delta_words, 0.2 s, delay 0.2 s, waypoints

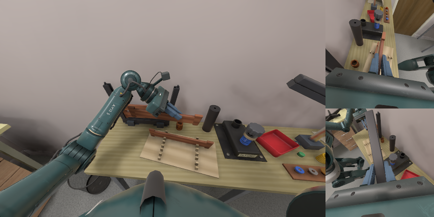R 455 161 151, -68 62 39, 50 0 87, 25. L 59 292 299, 78 61 -15, -18 0 -98, 9. Base. Head -3 41. Camera 496, 0 65 76, 100 0 0

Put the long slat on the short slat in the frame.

R tipaway 0 close 24 L left 70 up 50 away 60 ccw 2 close 9 B500500500
